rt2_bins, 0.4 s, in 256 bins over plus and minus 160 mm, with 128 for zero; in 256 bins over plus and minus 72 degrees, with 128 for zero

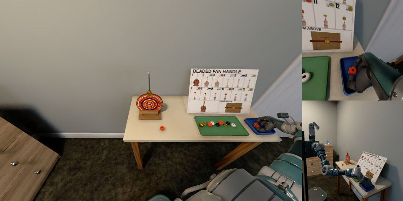R 184 -780 4, 34 23 -91, 54 -84 0, 12, tips 17 28 107, 17 64 108, 7 45 63, -10 43 56, -22 42 51. Base. Head -25 42. Camera 126 -42 556, 67 -31 -67, -42 -91 0

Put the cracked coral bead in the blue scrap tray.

0 128 128 128 128 128 127 230 128 123 129 127 133 131 128 128 128 128 128 128 128 128 128 128 128 128 128 128
